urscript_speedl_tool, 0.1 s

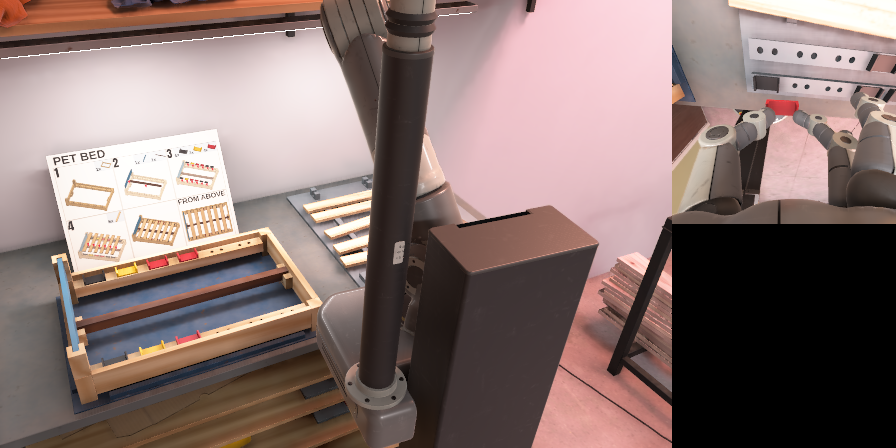R 180 802 1127, 6 99 -11, 88 0 48, 23, tips 0 -24 175, 30 95 176, 0 23 178, -30 95 176. Base. Camera 919, 2 54 84, 100 -3 0

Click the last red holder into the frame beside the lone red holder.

speedl(in_tool([0.003, -0.240, -0.015, 0.00, 0.00, 0.00]), a=5)
rq_move(241)
set_thumb([0.000, 0.000, 0.000])
set_index([0.000, 0.000, 0.000])
set_middle([0.000, 0.000, 0.000])
set_ring([0.000, 0.000, 0.000])
set_base([0.000, 0.000, 0.00])
